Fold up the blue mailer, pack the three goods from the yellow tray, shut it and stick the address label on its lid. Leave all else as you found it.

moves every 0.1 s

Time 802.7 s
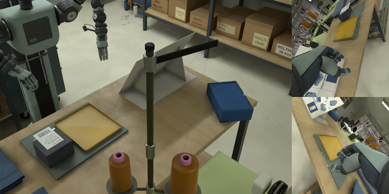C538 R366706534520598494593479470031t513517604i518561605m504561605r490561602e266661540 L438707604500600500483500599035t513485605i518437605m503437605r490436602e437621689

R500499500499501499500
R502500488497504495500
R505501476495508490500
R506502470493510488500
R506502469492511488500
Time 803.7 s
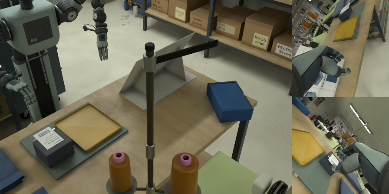C538 R373707509545582465569443455031t513517604i518561605m504561605r490561602e263669542 L438707604500600500483500599035t513485605i518437605m503437605r490436602e437621689

R508502470493510487500
R508501469493510487500
R507501472493510488500
R504500483495507492500
hold
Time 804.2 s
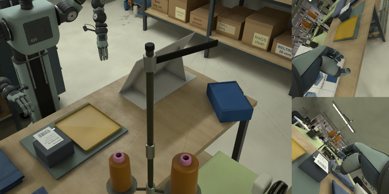C538 R377708494553568449549426453031t513517604i518561605m504561605r490561602e272671536 L439707604500600500483500599035t513485605i518437605m503437605r490436602e437621689

hold
hold
hold
hold
R501499500
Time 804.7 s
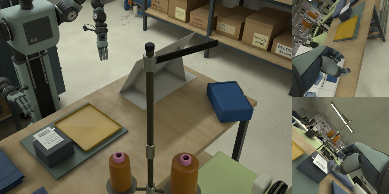C538 R377707494553567448548426453031t513517604i518561605m504561605r490561602e272671536 L438707604500600500483500599035t513485605i518437605m503437605r490436602e437621689

hold
R501499501
hold
hold
hold
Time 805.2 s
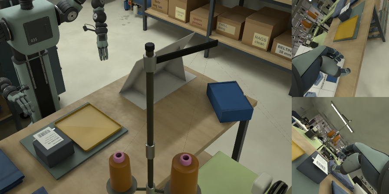C538 R377707494553567448548426453031t513517604i518561605m504561605r490561602e272671536 L438707604500600500483500599035t513485605i518437605m503437605r490436602e437621689

R502510500498500498500
R504521500496500496500
R504528499495500496500
R505528499495500496500
R506525497496500496500
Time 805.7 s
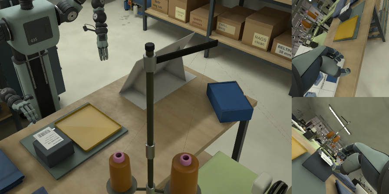C538 R380719493557560444543420458031t513517604i518561605m504561605r490561602e281677532 L439707604500600500483500599035t513485605i518437605m503437605r490436602e437621689

R508522496497500496500e524521495
R510515492
R512509490
R512502489
R511500490
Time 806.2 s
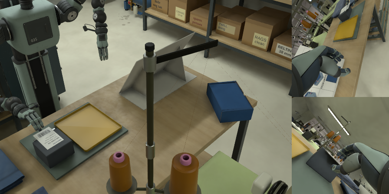C538 R385725488559557443541418460031t513517604i518561605m504561605r490561602e290682530 L438707604500600500483500599035t513485605i518437605m503437605r490436602e437621689

R510499490
R510499491
R506499495
hold
hold
Rt500501500m500499500r500498500
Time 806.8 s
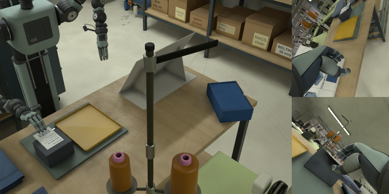C538 R389725484559558443541418460031t513517604i518561605m504561605r490561602e294682530 L438707604500600500483500599035t513485605i518437605m503437605r490436602e437621689

Rt500504500i500496500m500495500r500495500
Rr500495500
Rt500504500m500495500r500495500
Rt500503500i500497500m500495500r500495500
Rt500503500i500497500m500495500r500495500
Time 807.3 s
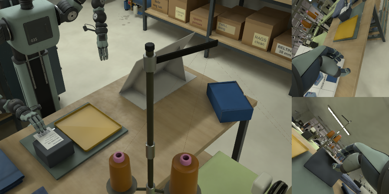C538 R389725484558558443541418460020t513522604i518556605m504553605r490553602e294682530 L438707604500600500483500599035t513485605i518437605m503437605r490436602e437621689

Rt500503500i500497500m500495500r500495500
Rt500503500i500496500m500495500r500495500
Rt500504500m500495500r500495500
Rt500504500i500496500m500495500r500494500
Rt500504500i500496500m500495500r500494500
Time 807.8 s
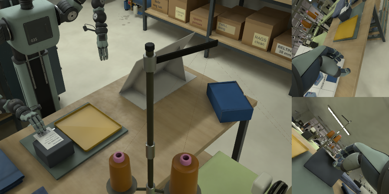C538 R389725484558558443541418460008t513528604i518551605m504546605r490545603e294682530 L438707604500600500483500599035t513485605i518437605m503437605r490436602e437621689

Rt500504500i500496500m500495500
R500499501t500504500i500496500m500499500
Rt500505500i500496500
Rt500501500i500496500
Ri500496500
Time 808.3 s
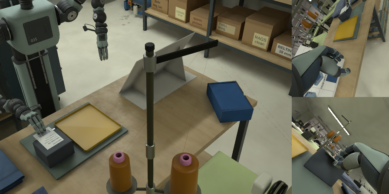C538 R389724484558558443541418460004t513529605i518545605m503545606r490543603e294682530 L438707604500600500483500599035t513485605i518437605m503437605r490436602e437621689

Rt500505499i500499500m500497499r500499499
Rt501511497i500498499
hold
Rt501509497m500496498
Rt501507498
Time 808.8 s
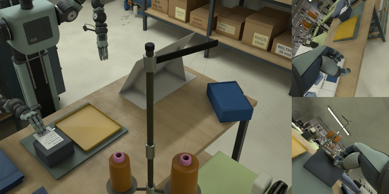C538 R389724485559557443541418460000t513532604i518544605m503545606r490543602e294682530 L438707604500600500483500599035t513485605i518437605m503437605r490436602e437621689

Ri499498499
hold
R500500500
R499494501500500500500
R498487502
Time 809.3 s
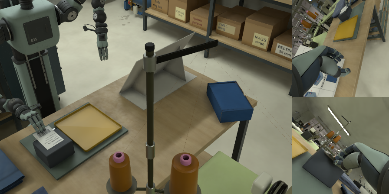C538 R389723484559557443541418460000t513533604i517544605m503544606r490543602e294682530 L439707604500600500483500599035t513485605i518437605m503437605r490436602e437621689

R497480503
R495474505i500497499
R494471507t500504499
R494469507
R494464506m500497499
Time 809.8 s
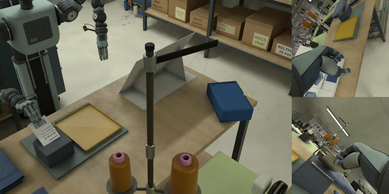C538 R386709487558557443541418460000t513534604i517544605m503543605r490542602e286675531 L438707604500600500483500599035t513485605i518437605m503437605r490436602e437621689

R495461508500499500500
R498466517500496501500e479491506
R502475529501492501500e483494507
R506485541502488502500
R510492550502485503500
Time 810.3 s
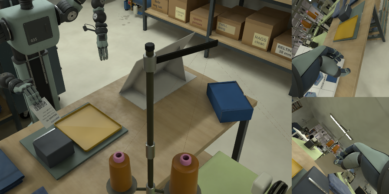C538 R387696501564560451548420464000t513534604i517544605m503542605r490542602e277670534 L438707604500600500483500599035t513485605i518437605m503437605r490436602e437621689

R511496555501483503500
R511496555501483503500
R511496555502483503500
R511496555502483503500t499505498i500496498
R511496555502483503500
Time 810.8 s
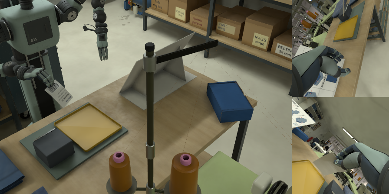C538 R394695530572565474561424479000t513533604i517543604m503542605r490542602e276667534 L438707604500600500483500599035t513485605i518437605m503437605r490436602e437621689

R510496551502484503500
R506498534501490502500
R502499513500496501500
hold
R499499500
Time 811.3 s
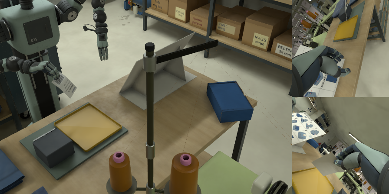C538 R396695541572567483565426486000t513533604i517543604m503542605r490542602e278665534 L438707604500600500483500599035t513485605i518437605m503437605r490436602e437621689

hold
B500503500
B499509499
B498517497
R502499503500500500500 B497524496
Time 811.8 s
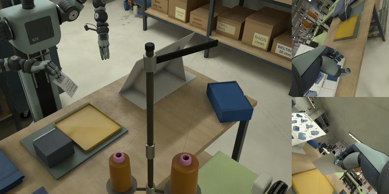C538 R398695544572567483565426485000t513533604i517543604m503542605r490542602e280665536 L441707606500600500484500599035t513485605i518437605m503437605r490436602e439621691

B496530496
B495537495
B494543494
B494549493
B493553492
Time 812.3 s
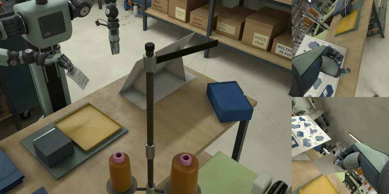C538 R410694559572567482565426484000t513533604i517543604m503542605r490542602e291665552 L454706621500600500486500599035t513485605i518437605m503437605r490436602e453621704

B492558491
B492562491
Rt498505499i500497499 B492567491
B492570490
B491572489
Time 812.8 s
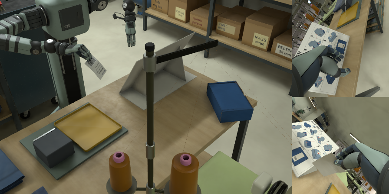C538 R430694582571567479564426481000t512534604i517544605m503542605r490542602e310665579 L476707643500600500489500599035t513485605i518437605m503437605r490436602e477621725

B491574489
B490575490
R499499501 B490575489
B490574489
B491574489
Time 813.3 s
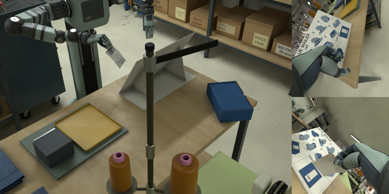C538 R451694606571567476564426479000t512534604i517544605m503542605r490542602e332665610 L499707664500600500493500600035t513485605i518437605m503437605r490436602e505621749

B491573490
B492571490
B492568490
B492564491
B492560491
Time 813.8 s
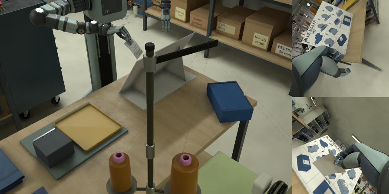C538 R476694631569567474563426477000t512534604i517544605m503542605r490542602e355665637 L526707688500600500497500600035t513485605i518437605m503437605r490436602e533621770

B493555492
B493550493
B494545494
B495539494
B496533495
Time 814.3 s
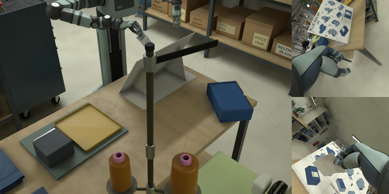C538 R491694646569567472562426475000t512534604i517544605m503542605r490542602e372665656 L543707701500600500499500600035t513485605i518437605m503437605r490436602e553621784

B497526496
B497520497
B498512498
B499506499
B500503498
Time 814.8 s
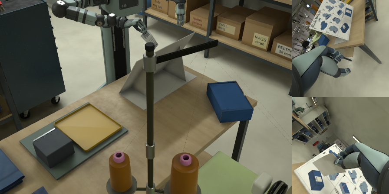C538 R496694651569567471562426475000t512534604i517544605m503542605r490542602e378665662 L548707706500600500500500600035t513485605i518437605m503437605r490436602e560621789

B500505496
B500510492
B500515488
B499520483
B499525480
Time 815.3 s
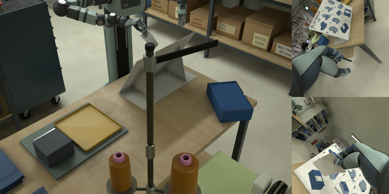C538 R496694652567567469561426472000t512534604i517544605m503542605r490542602e379665668 L551707705500600500504500600035t513485605i518437605m503437605r490436602e565621789

B500530476
B500533473
B500537469
B500541467
B500545463
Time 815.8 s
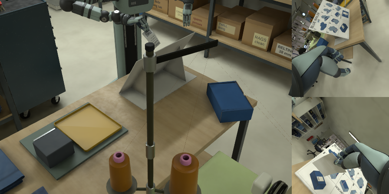C538 R499694657564567463558426467000t512534604i517544605m503542605r490542602e384665685 L558707705500600500513500599035t513485605i518437605m503437605r490436602e582621786

B500549460
Rt500505498 B500552457
B500556454
B500559452
B501562449
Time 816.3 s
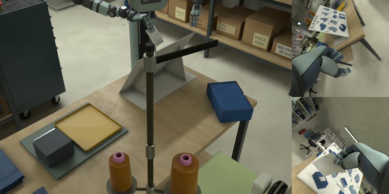C538 R505694666557567452551426457000t512534604i517544605m503542605r490542602e396665711 L572707702500600500531500595035t513485605i518437605m503437605r490436602e607621779

B501564447
B501567445
B501569443
B502571442
B502573440
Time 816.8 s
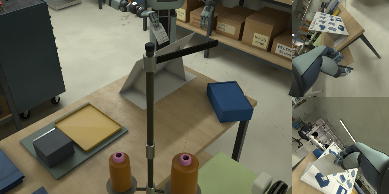C538 R515694674546567441541426447000t512534604i517544605m503542605r490542602e416665740 L588707696500600500549500587035t513485605i518437605m503437605r490436602e637621765

B501575439
B501576437
B502576437
B502577437
B502577437
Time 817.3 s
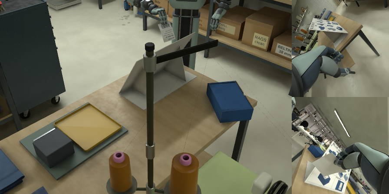C538 R526694681533567433530426440000t512534604i517544605m503542605r490542602e446665767 L601707687500600500566500575035t513485605i518437605m503437605r490436602e666621742

B502578436
B502577436
B502577437
B502576437
B502575438
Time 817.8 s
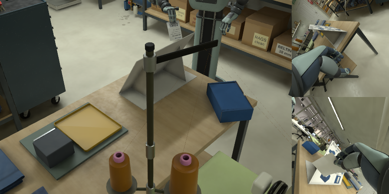C538 R541694685515567427514426435000t512534604i517544605m503542605r490542602e481665787 L615707672500600500583500556035t513485605i518437605m503437605r490436602e690621712

B501574439
B501572441
B501570442
B501568444
B501566446
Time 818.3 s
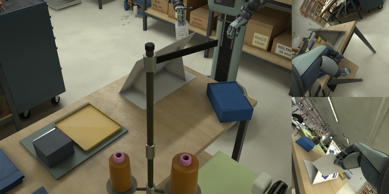C538 R552694686501567426501426433000t512534604i517544605m503542605r490542602e517665799 L623707659500600500592500539035t513485605i518437605m503437605r490436602e705621680

B501564448
B501561450
B500558452
B500554455
B500551458
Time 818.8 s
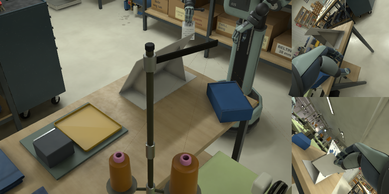C538 R564694684486567427488426434000t512534604i517544605m503542605r490542602e549665802 L629707644500600500598500521035t513485605i518437605m503437605r490436602e712621652

B500547462
B500543465
B500539468
B500535471
B500531474
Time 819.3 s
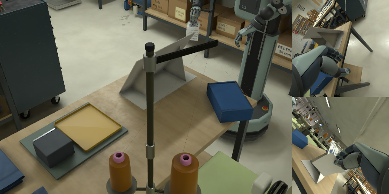C538 R571694682478567429480426436000t512534604i517544605m503542605r490542602e571665800 L630707635500600500600500509035t513485605i518437605m503437605r490436602e715621631

B500527478
B499523481
B499518485
B500513489
B500509493
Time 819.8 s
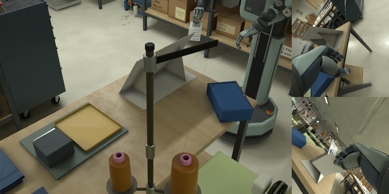C538 R574694681474567431477426437000t512534604i517544605m503542605r490542602e582665799 L631707630500600500600500503035t513485605i518437605m503437605r490436602e715621621

hold
B500503498
B501507497
B502515494
B502522492
